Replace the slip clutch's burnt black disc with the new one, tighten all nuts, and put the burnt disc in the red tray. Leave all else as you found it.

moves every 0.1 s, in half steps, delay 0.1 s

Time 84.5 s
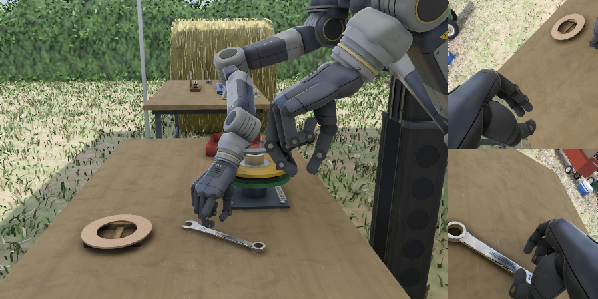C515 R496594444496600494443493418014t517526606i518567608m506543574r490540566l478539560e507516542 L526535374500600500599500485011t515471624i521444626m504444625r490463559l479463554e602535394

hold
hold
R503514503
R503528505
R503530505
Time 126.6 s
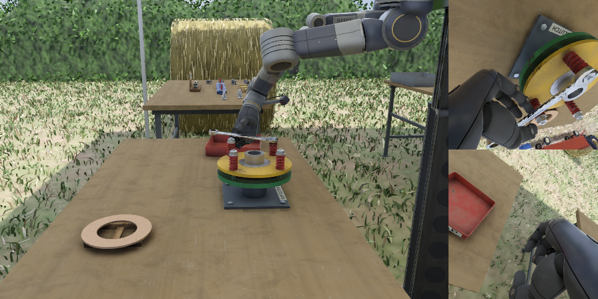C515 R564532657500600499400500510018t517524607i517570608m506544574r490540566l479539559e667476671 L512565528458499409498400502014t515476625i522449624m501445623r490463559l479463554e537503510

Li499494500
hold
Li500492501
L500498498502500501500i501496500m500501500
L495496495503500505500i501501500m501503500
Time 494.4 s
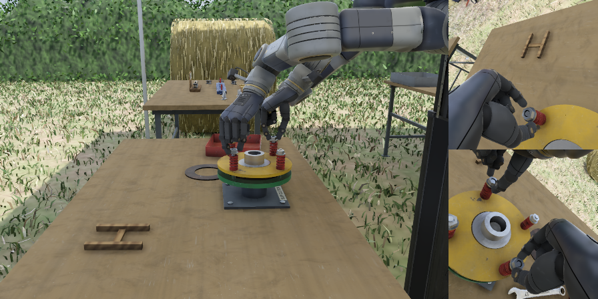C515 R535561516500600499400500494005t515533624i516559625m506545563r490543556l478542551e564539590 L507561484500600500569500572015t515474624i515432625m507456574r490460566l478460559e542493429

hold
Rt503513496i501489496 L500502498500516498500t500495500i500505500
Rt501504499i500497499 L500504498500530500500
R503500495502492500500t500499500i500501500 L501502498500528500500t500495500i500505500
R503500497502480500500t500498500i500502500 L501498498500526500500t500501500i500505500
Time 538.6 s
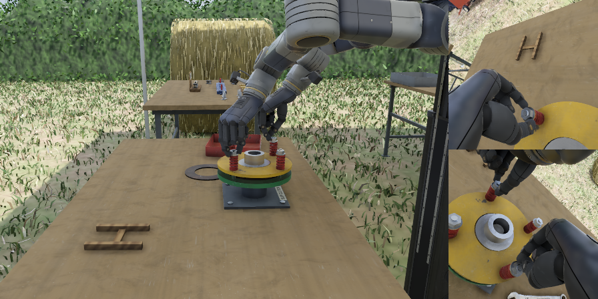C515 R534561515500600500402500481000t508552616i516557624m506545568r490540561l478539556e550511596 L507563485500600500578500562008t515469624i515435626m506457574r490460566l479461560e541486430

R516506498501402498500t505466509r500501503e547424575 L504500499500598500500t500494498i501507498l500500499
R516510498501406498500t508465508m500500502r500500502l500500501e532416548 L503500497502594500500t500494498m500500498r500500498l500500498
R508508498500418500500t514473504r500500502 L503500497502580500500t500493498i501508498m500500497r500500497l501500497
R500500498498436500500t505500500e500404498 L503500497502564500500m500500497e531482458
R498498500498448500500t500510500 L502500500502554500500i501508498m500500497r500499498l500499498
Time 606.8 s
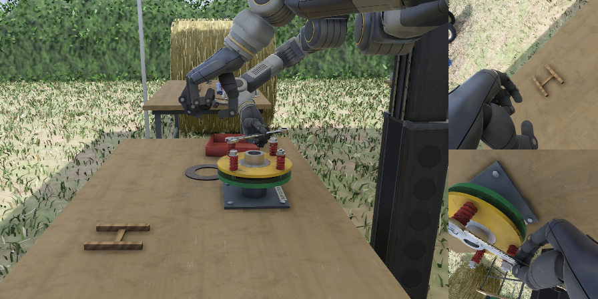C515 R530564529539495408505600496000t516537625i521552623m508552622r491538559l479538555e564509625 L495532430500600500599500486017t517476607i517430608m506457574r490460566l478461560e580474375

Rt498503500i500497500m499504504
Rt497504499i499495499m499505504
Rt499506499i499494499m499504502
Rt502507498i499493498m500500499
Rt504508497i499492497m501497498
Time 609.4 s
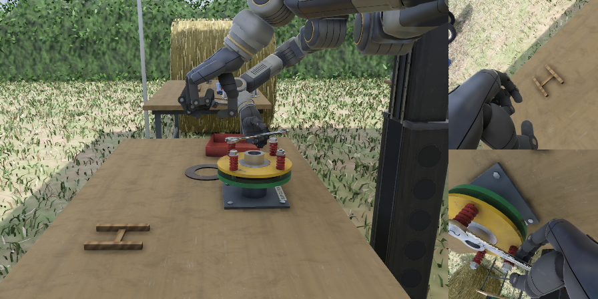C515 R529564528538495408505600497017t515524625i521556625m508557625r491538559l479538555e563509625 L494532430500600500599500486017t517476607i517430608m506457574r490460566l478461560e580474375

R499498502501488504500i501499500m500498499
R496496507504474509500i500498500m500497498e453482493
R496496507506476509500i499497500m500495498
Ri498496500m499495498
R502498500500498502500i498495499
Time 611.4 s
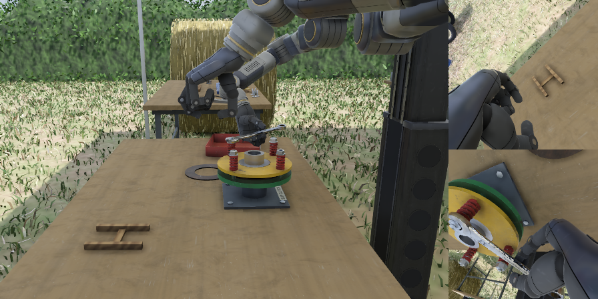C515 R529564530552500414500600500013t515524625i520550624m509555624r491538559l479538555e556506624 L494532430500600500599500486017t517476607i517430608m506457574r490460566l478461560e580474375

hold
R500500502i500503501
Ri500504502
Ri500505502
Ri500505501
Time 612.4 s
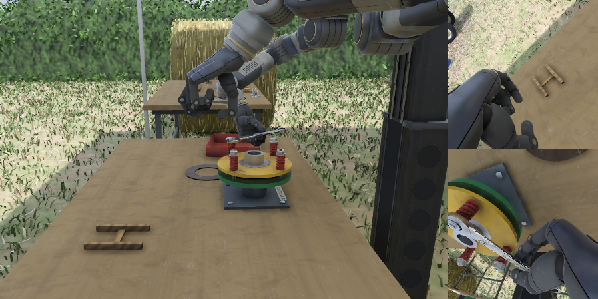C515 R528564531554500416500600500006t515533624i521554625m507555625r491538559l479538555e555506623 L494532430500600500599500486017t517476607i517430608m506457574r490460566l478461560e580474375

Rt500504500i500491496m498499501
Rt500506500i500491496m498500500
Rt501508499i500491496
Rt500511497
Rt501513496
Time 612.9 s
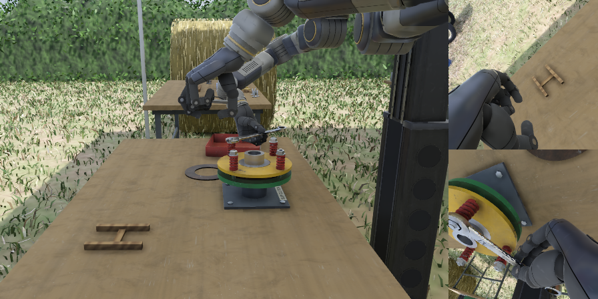C515 R528564531554500416500600500002t515536626i522552624m504554625r491538559l479538555e555506623 L494532430500600500599500486017t517476607i517430608m506457574r490460566l478461560e580474375

Rt501513494i498491496
hold
hold
hold
R511498512
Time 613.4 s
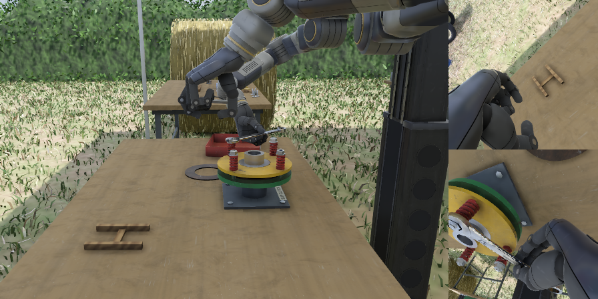C515 R528564531554500416500600500001t515537624i520553624m504555625r491538559l479538555e555506623 L494532430500600500599500486017t517476607i517430608m506457574r490460566l478461560e580474375

R520496522
R525496527
R525496527
R519498518
hold
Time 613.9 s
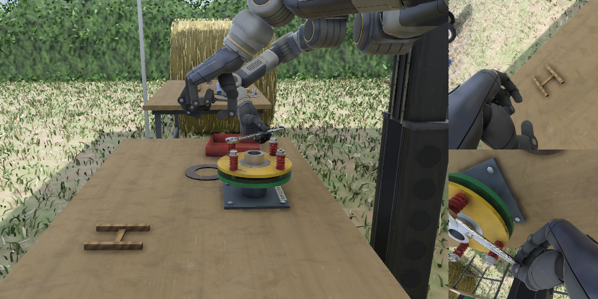C515 R532563535553500415500600500001t517538624i520554625m504555626r491538559l479538555e560505625 L494532430500600500599500486017t517476607i517430608m506457574r490460566l478461560e581474375

hold
hold
Rt498486500i500502500m500501499
Rt498487499i500504500m500502499
Rt498487499i500505500
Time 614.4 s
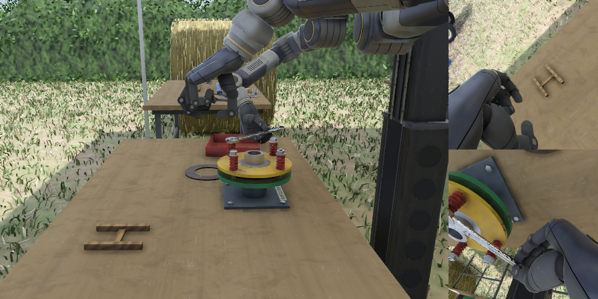C515 R532563536554500416500600500007t516533623i520555625m504555625r491538559l479538555e561504625 L494532430500600500599500486017t517476607i517430608m506457574r490460566l478461560e581474375

Rm500500501
Rt500500501i500499500m500498501
Rt501503501i500497500m500496500
Rt501504501m500495499
Ri500498500m500495498
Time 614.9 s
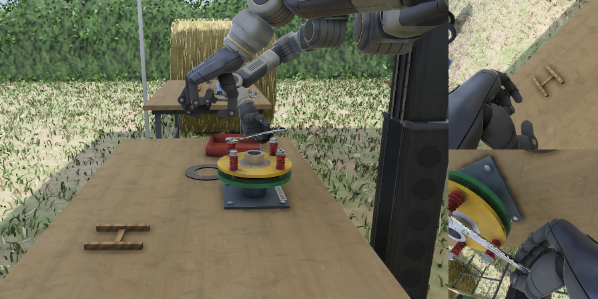C515 R533563536554500416500600500015t516526624i520557625m504556626r491538559l479538555e561504626 L494532430500600500599500486017t517476607i517430608m506457574r490460566l478461560e580474375

Rm501496498
Rm501499497
Rm501502498
Rm500505499
Rm499506502
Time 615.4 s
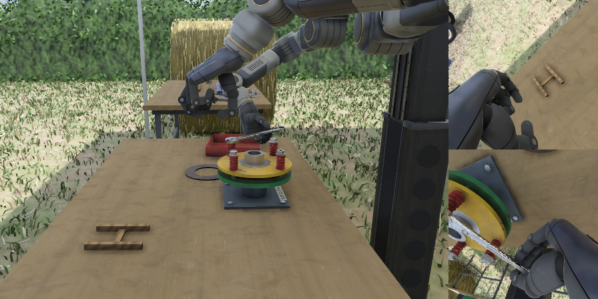C515 R533563536554500416500600500012t516528624i520555625m505555623r491538559l479538555e561504626 L494532430500600500599500486017t517476607i517430608m506457574r490460566l478461560e580474375

Rm498503503
R497500497500498500500i500498499m499499502
R492500492i500497499m500497500
R486502487500498500500i500496499
R486502485500496500500i500496499
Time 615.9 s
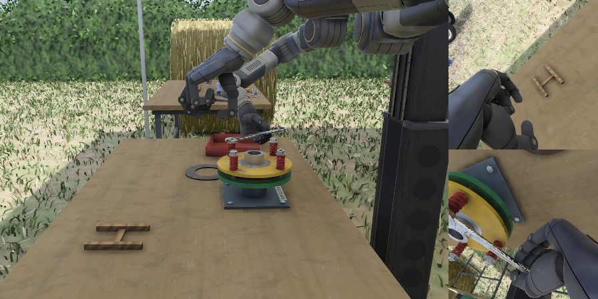C515 R531563535555500416500600500013t516528624i520555625m504557626r491538559l479538555e559505625 L494532430500600500599500486017t517476607i517430608m506457574r490460566l478461560e580474375

R486500487
R487500489500498500500i500499499m500499500
R494500491i499501500
R499500496i499502500
Ri499502501
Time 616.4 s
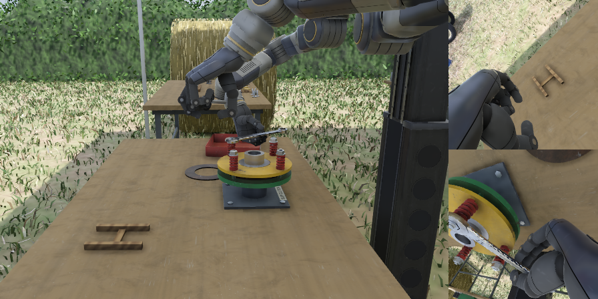C515 R528564532557500418500600500012t516528624i520555624m504556626r491538559l479538555e554507623 L494532430500600500599500486017t517476607i517430608m506457574r490460566l478461560e580474375

Ri500501501
Ri501500501m501500499
Ri501499500m501499499
R503498497500502500500i501498499m501498498
R505498495500506500500
Ri500498499m500497499
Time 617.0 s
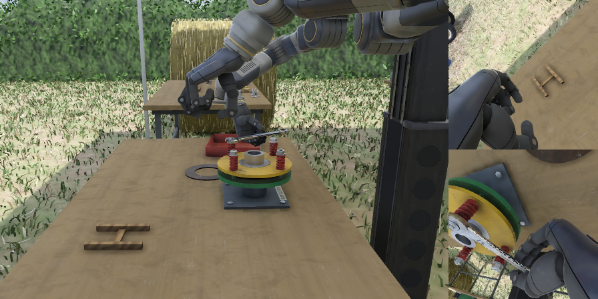C515 R528564532556500417500600500013t516528624i520556625m505556625r491538559l479538555e554507623 L494532430500600500599500486017t517476607i517430608m506457574r490460566l478461560e580474375

Ri500498499m499498501
R502500500i499498499m498499502
Ri499499499m498500502
Rm498502501
Ri500500499m500502500
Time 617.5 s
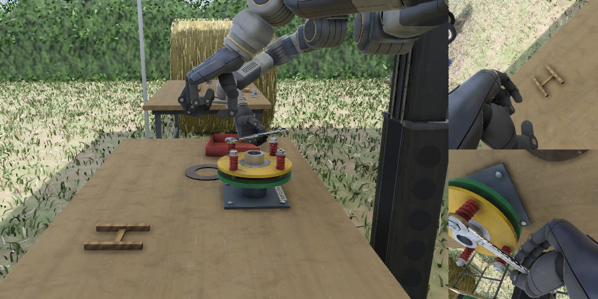C515 R528564531555500416500600500012t516528624i520554624m503555626r491538559l479538555e555507623 L494532430500600500599500486017t517476607i517430608m506457574r490460566l478461560e580474375

Ri501500501m502502498
R504498499m502500499
Ri501498501
Rm500499500
Ri500497499
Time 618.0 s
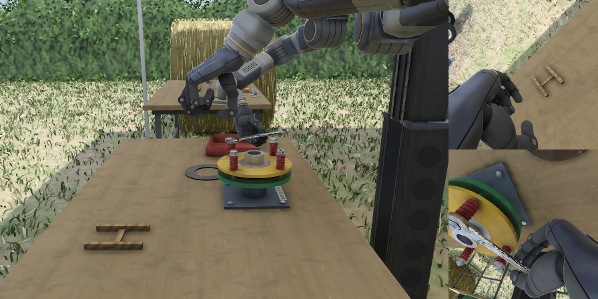C515 R528564531555500416500600500013t516528624i521556625m504557626r491538559l479538555e555507623 L494532430500600500599500486017t517476607i517430608m506457574r490460566l478461560e580474375

Ri499497498
R502500500500502502500i499500499
R503500497500504502500i499502499
R505498497500506500500
R506498499i499500499
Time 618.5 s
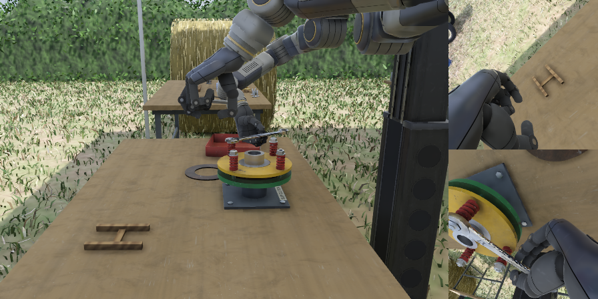C515 R528564531553500415500600500013t516528624i520556625m504556625r491538559l479538555e555507623 L494532430500600500599500486017t517476607i517430608m506457574r490460566l478461560e580474375

Ri500498500m500499500
Ri501496500
Ri501493500m500498499
Ri501493499
Rt499503501i501496500m500499500
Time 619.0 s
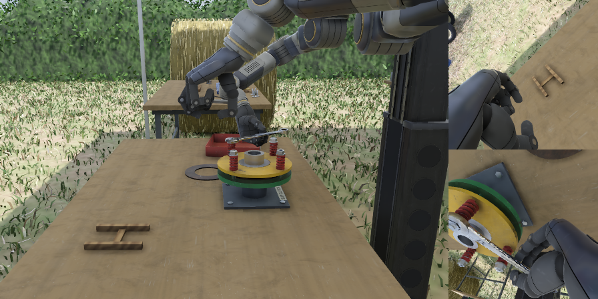C515 R529564530552500415500600500012t516528624i520554625m504555625r491538559l479538555e557507624 L494532430500600500599500486017t517476607i517430608m506457574r490460566l478461560e580474375

Rt499510501i501497499
Ri500499499
Ri500503500
Rt500507498i499504500
Rt500508497i498502499
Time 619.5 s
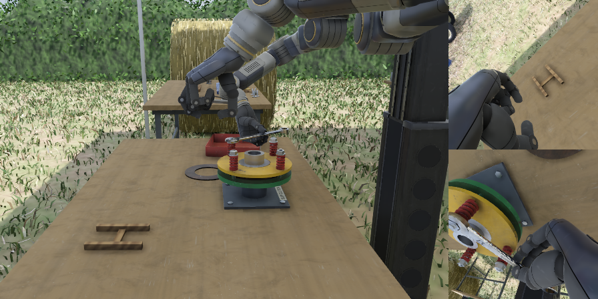C515 R529564530552500415500600500003t515536625i522554625m504554625r491538559l479538555e557507624 L494532430500600500599500486017t517476607i517430608m506457574r490460566l478461560e580474375

Rt500508497i498497498
Ri498493498m500498499
R502500500i500492498m501496498
Rt501504499i502493499m501494498
hold
hold
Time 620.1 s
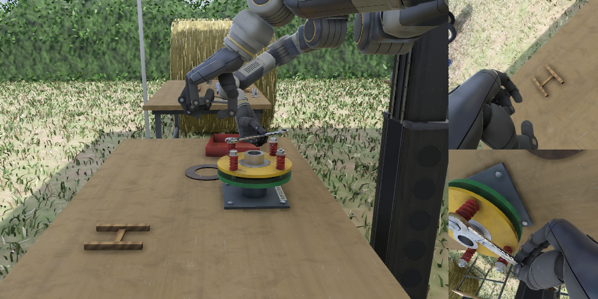C515 R529564530552500415500600500002t515538624i520554625m504555625r491538559l479538555e556507624 L494532430500600500599500486017t517476607i517430608m506457574r490460566l478461560e580474375

hold
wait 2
R500498500500498500500
R499498502500496500500
hold
hold
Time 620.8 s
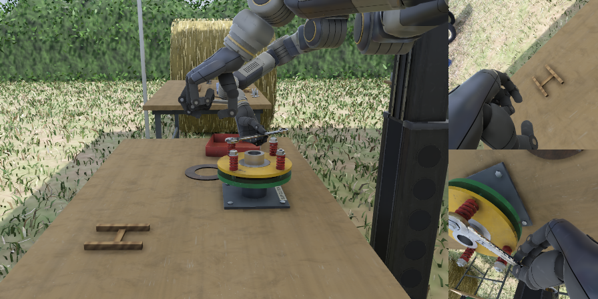C515 R529564531553500415500600500002t515537625i522554625m505554626r491538559l479538555e556507623 L494532430500600500599500486017t517476607i517430608m506457574r490460566l478461560e580474375

R500500500
hold
R502498501
R511498510
R519496518
R524496523
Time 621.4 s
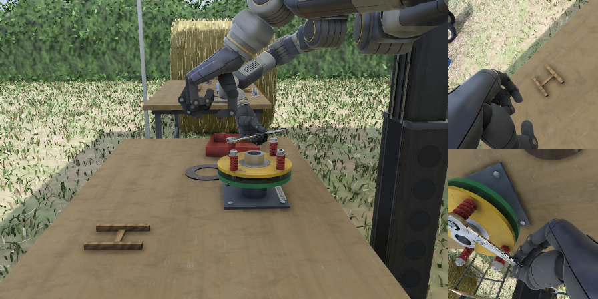C515 R529564532553500415500600500002t515537625i522554625m505554626r491538559l479538555e557507624 L494532430500600500599500486017t517476607i517430608m506457574r490460566l478461560e580474375

R522496521
R514498513e509490504
hold
hold
Rt498502500i498496498m499504501
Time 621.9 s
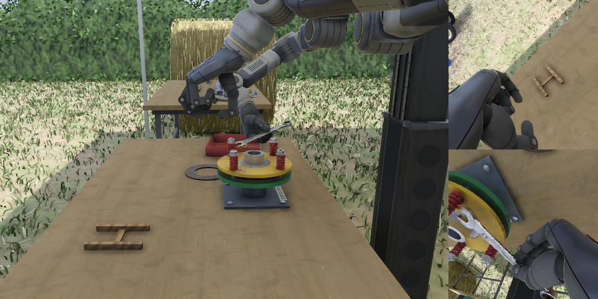C515 R533564536553500415500600500001t516537625i522555626m505552625r491538559l479538555e561504626 L494532430500600500599500486017t517476607i517430608m506457574r490460566l478461560e580474375

R502496501t497503499m498506501
R508490506t496504499
R513482511t496505498i499493497m500501500
R513470509t497506498i500490496m501497500
R508462506t498507497i500488495
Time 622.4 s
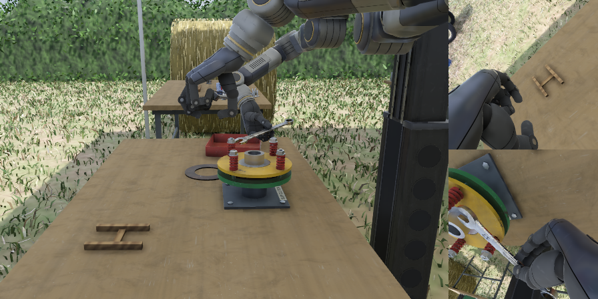C515 R534561537553500415500600500004t513537625i520555625m503557626r491538559l479538555e563503626 L494532430500600500599500486017t517476607i517430608m506457574r490460566l478461560e580474375

R505462505
R505466505
R505478503498498500500
hold
hold
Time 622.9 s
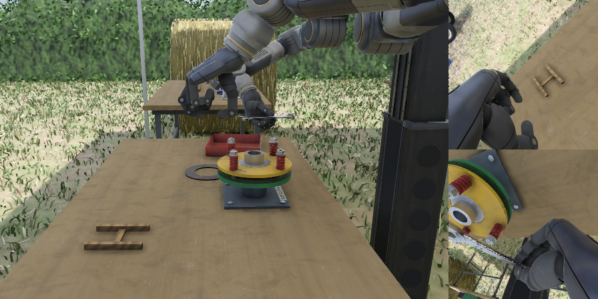C515 R535553539554500416500600500002t512537624i520552624m504555626r491538559l479538555e566498627 L494532430500600500599500486017t517476607i517430608m506457574r490460566l478461560e580474375

hold
hold
Rt504503500i501496498m500499499
Rt507505500i501494497m500498498
Rt509508500
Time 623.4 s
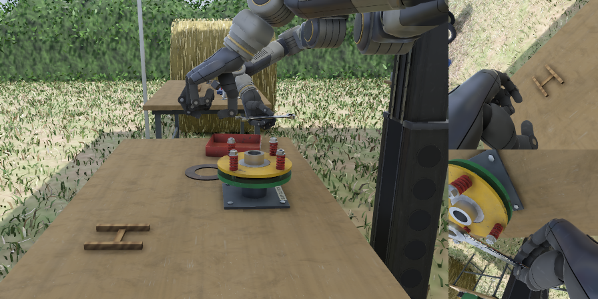C515 R535553539554500416500600500003t514536625i521553624m504555626r491538559l479538555e566498627 L494532430500600500599500486017t517476607i517430608m506457574r490460566l478461560e580474375

Rt507512499i500490495
Rt503515497i499487494m500500501
Rt497517495m500501501
hold
hold
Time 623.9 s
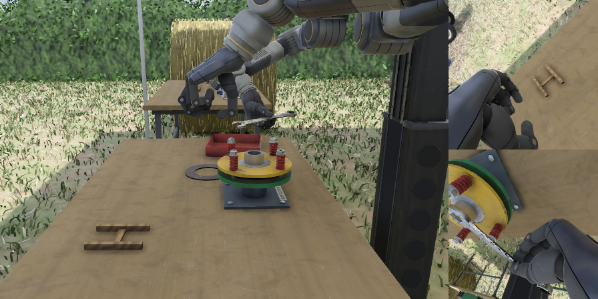C515 R535553539554500416500600500001t518538626i524553624m504555625r491538559l479538555e566498627 L494532430500600500599500486017t517476607i517430608m506457574r490460566l478461560e580474375

Rt495499497i497493497
Rt492496497i497490496m500497499
Rt491496496i497490496
Rt494503495i498490496m500499500
R502500501500496500500t499511496i498491496m500501500
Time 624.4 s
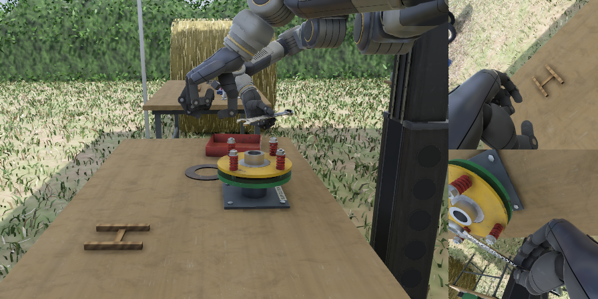C515 R535553539554500416500600500004t510531623i520548622m504553625r491538559l479538555e566498627 L494532430500600500599500486017t517476607i517430608m506457574r490460566l478461560e580474375

R497502511498478499500t503511498i499493497
R491506521493456496500e419508481
R487508524492444494500t508507499i502503500
R488508526492440494500t511507499i502503500
R492508525494438493500t512506499i502502500
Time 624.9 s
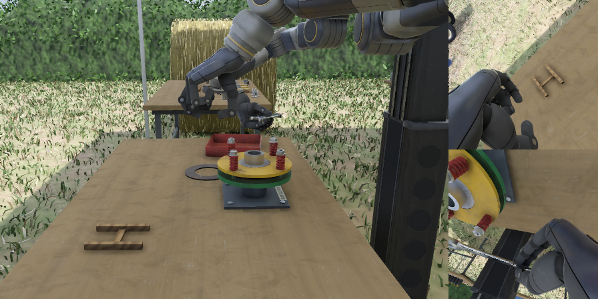C515 R534554544579494439504600496003t512536623i519552623m504554625r491538559l479538555e552500624 L494532430500600500599500486017t517476607i517430608m506457574r490460566l478461560e580474375

R495508524494438493500t509505499i502496498e409510446
R497516521496440491500t503505499i500489496e411504439
R498524517498444490500t496506498i500489496e414494433
R499532504499464494500e442500448
R503536495498484500500e472512470
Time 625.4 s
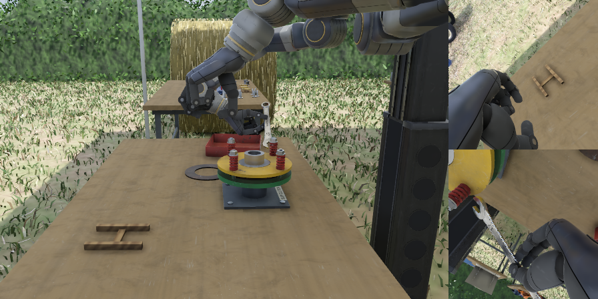C515 R532559552598485490515599497004t521535623i522553624m504554625r491538559l479538555e527502609 L494532430500600500599500486017t517476607i517430608m506457574r490460566l478461560e581474375

R505524495t493507497i498493498
R504508499500500500500t491507497i498493498
Rt490507497i498492498
Rt491507497i498490497
R498494500499500502500t495507497i499488495
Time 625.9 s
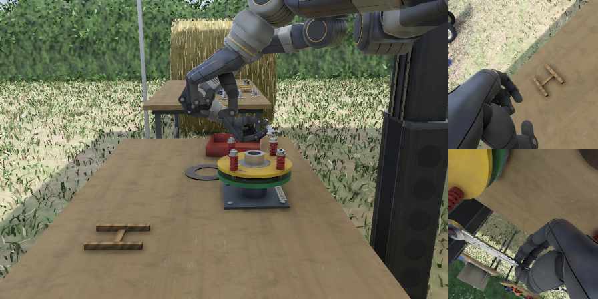C515 R533563551599485493515599497002t511537622i520553625m504555625r491538559l479538555e523504604 L495532430500600500599500486017t517476607i517430608m506457574r490460566l478461560e581474375

R480476503491492514500t500506498
R466464504485484524500
R472490496486486520500
R489520490490492511500
R498520492
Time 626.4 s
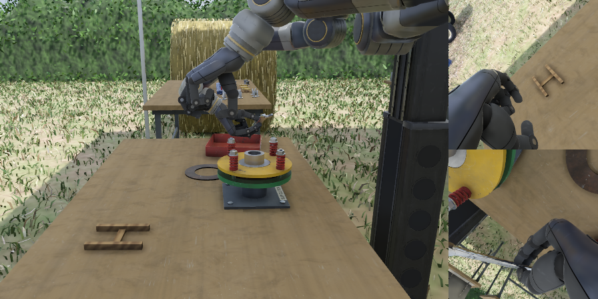C515 R527561551600498503502599489001t509537622i520550624m504555625r491538559l479538555e522500604 L495532430500600500599500486017t517476607i517430608m506457574r490460566l478461560e581474375

hold
hold
hold
R502500500514498507500
R499502496530494511500
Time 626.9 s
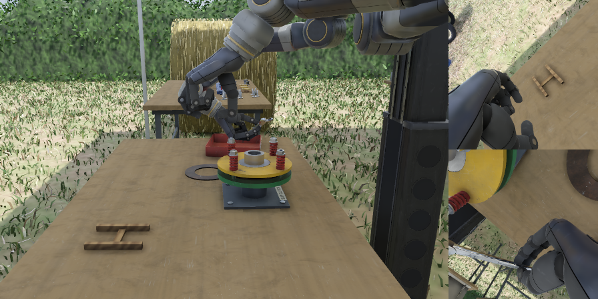C515 R527563550600500504501599490001t509537622i520550624m504555625r491538559l479538555e522501603 L494532430500600500599500486017t517476607i517430608m506457574r490460566l478461560e581474375

R499504494538492511500e466472463
R500504492537494509500
R502504491530494505500
R505504488521496501500
R510502483511498502500
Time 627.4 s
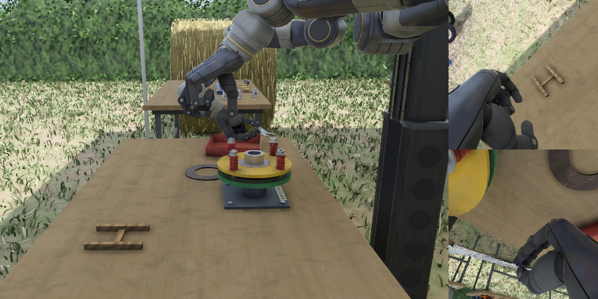C515 R526564548599505511493598521001t509537622i520550624m504555625r491538559l479538555e515496595 L494532430500600500599500486017t517476607i517430608m506457574r490460566l478461560e581474375

R514500480
R513500478
R511500479e493502487
R507498488e493496489
R503498497
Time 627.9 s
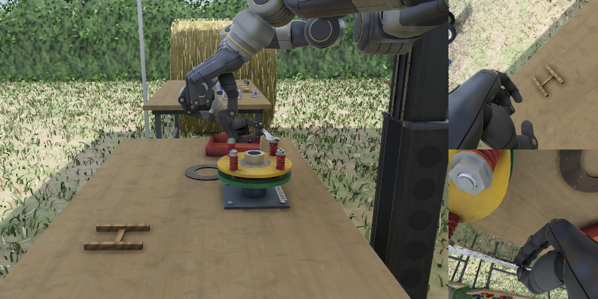C515 R529565543599505512492597524001t508537622i520550624m504555625r491538559l479538555e512497591 L494532430500600500599500486017t517476607i517430608m506457574r490460566l478461560e581474375

hold
hold
Rt509488501i500507502m500501500
Rt512482500i500510503m501501500
Rt511482500i499512504
Rt501496500i500503501m501499499
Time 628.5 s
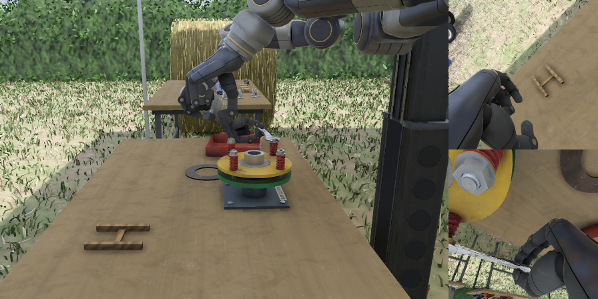C515 R529565543599505511492597524014t516527623i520556625m504557626r491538559l479538555e512496591 L494532430500600500599500486017t517476607i517430608m506457574r490460566l478461560e581474375

R502500501t495506501i500496499m500497498
Rt493509501i500493498m499495498
Rt496507500m499494498
hold
Rm500497500
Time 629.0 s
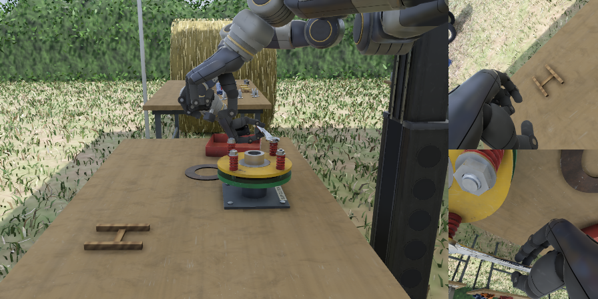C515 R529565543599505511492597523012t513528623i519555625m504554624r491538559l479538555e512496591 L494532430500600500599500486017t517476607i517430608m506457574r490460566l478461560e581474375

Rm500500501
Rm500503502
Rm501505501
Rm502505501
Rm502502499
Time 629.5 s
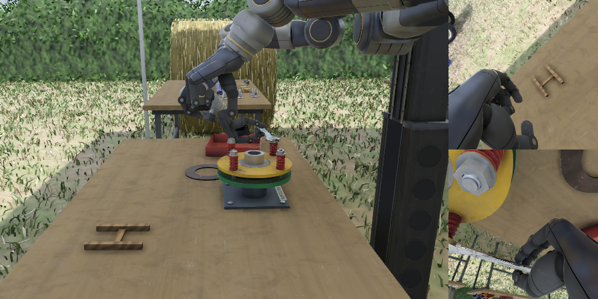C515 R529565543599505511492597524011t513529623i519554625m504557627r491538559l479538555e512496591 L494532430500600500599500486017t517476607i517430608m506457574r490460566l478461560e581474375

R504498499489498497500i501499499m501498498
R506498499476496494500i501498499m499497499
R506498499469494491500i501497498
R506496499470494489500i500496499m499498500
R506496499482498492500i499496499
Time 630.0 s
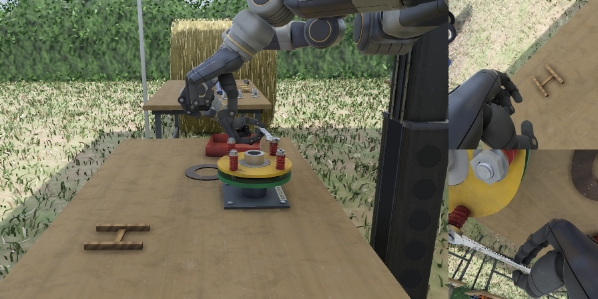C515 R529565542599503514496600508011t513529623i520554625m505557625r491538559l479538555e514499593 L494532430500600500599500486017t517476607i517430608m506457574r490460566l478461560e581474375

R504498499493500496500
Ri499498500
Ri499500500
Ri500501501
R505500503500504502500i500501500
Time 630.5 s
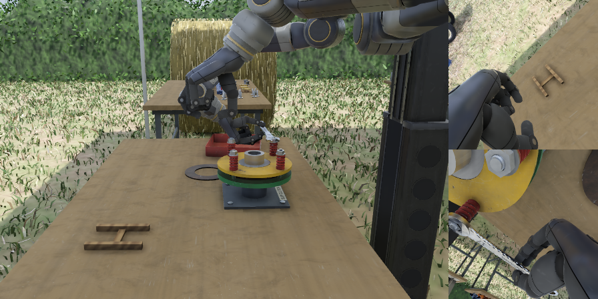C515 R530564542599500515501600500010t513529623i519553625m504556625r491538559l479538555e515501594 L494532430500600500599500486017t517476607i517430608m506457574r490460566l478461560e581474375

R507500504500508502500i501501500
R507498504500508500500i502501500
Ri502499499
hold
Ri500496498
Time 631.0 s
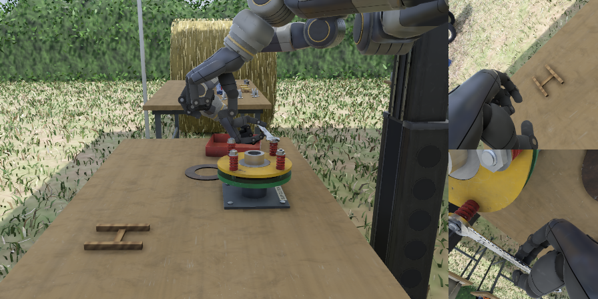C515 R531564543599500510500600500011t513529623i521556625m504556625r491538559l479538555e516501597 L494532430500600500599500486017t517476607i517430608m506457574r490460566l478461560e581474375

Rt502499501i500498499m500499500
Rt502509502i500495499
Ri500494498m500499500
Ri500492498
Rt500505499i499493498
